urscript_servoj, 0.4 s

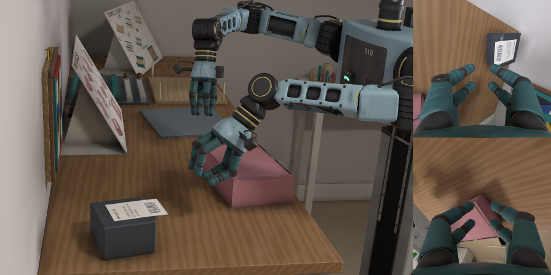R joints 101 50 -98 100 -76 71 -7, 512 -145 156, 11 31 -95, -54 -78 -32, 27, tips 18 -21 131, 19 22 131, -19 22 131, -19 -21 131. L joints 91 49 -95 96 -121 63 57, 635 228 138, 61 2 -79, 79 2 61, 24, tips 18 20 131, 19 -20 131, -19 -20 131, -19 20 131. Torso joints 666. Base. Camera 1061 1380 661, -33 -88 -34, -94 33 6
servoj([1.7543, 0.8668, -1.7046, 1.7418, -1.3330, 1.2445, -0.1288]) # right
rq_move(193) # right
set_thumb([0.018, -0.021, 0.131]) # right
set_index([0.019, 0.022, 0.131]) # right
set_middle([-0.019, 0.022, 0.131]) # right
set_ring([-0.019, -0.021, 0.131]) # right
servoj([1.5911, 0.8611, -1.6568, 1.6817, -2.1117, 1.0941, 1.0021]) # left
rq_move(200) # left
set_thumb([0.018, 0.020, 0.131]) # left
set_index([0.019, -0.020, 0.131]) # left
set_middle([-0.019, -0.020, 0.131]) # left
set_ring([-0.019, 0.020, 0.131]) # left
set_torso([0.666])
set_base([0.000, 0.000, 0.0000])

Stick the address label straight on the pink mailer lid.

servoj([1.7512, 0.8283, -1.6878, 1.7508, -1.3073, 1.3731, -0.4812]) # right
rq_move(203) # right
set_index([0.019, 0.021, 0.131]) # right
set_middle([-0.019, 0.021, 0.131]) # right
servoj([1.5254, 0.7993, -1.6730, 1.5153, -2.3335, 0.9152, 1.1031]) # left
rq_move(199) # left
set_index([0.019, -0.021, 0.131]) # left
set_torso([0.665])
set_base([0.000, 0.000, -0.0002])
